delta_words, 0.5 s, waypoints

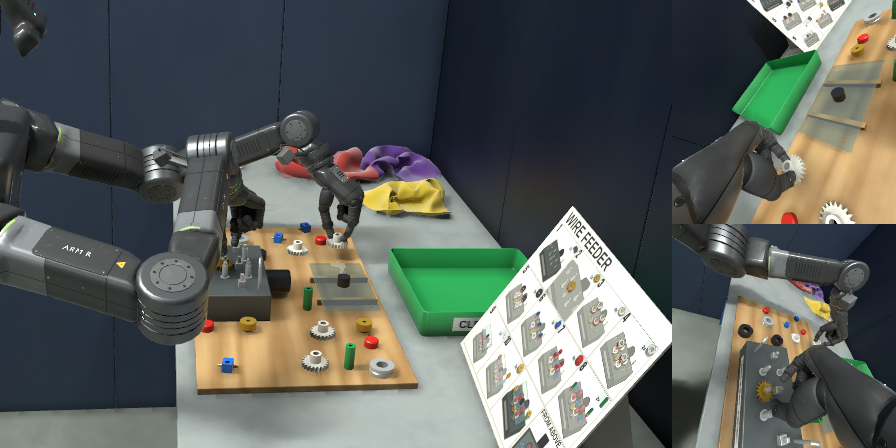R -138 648 1472, -1 100 0, 35 0 94, 16, tips 15 25 124, 15 69 126, 6 44 74, -10 40 66, -21 39 59. L 60 700 1674, 0 100 0, -92 0 39, 4, tips 15 -32 124, 16 -59 125, 6 -44 66, -10 -41 58, -21 -40 53. Base. Camera 762, 3 38 93, 100 -8 0

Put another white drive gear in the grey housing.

R right 92 up 31 near 64 cw 5 open 1t499499500i500500500m500500500r500500500l500501499 L left 76 up 54 near 59 ccw 1 close 4t502487496i502513496m500499497r500498497l500499498 B500500500
